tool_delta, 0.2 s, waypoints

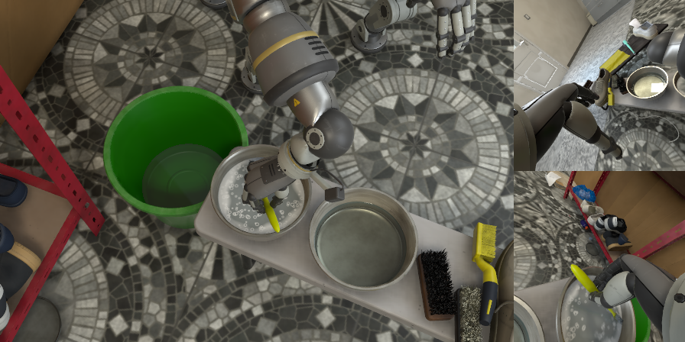R 2 952 386, 1 100 -4, -98 0 -21, 7, tips 12 28 105, 18 47 106, 4 48 106, -10 41 102, -24 42 92. L 240 718 571, 0 100 0, -39 0 92, 81, tips 13 10 103, 18 -89 104, 3 -89 105, -11 -90 102, -24 -88 86. Camera 1052, -1 90 43, 100 1 0

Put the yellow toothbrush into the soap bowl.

R499500520500500500493t501513496i499492497m500496498r500500500l500501500 L500500500
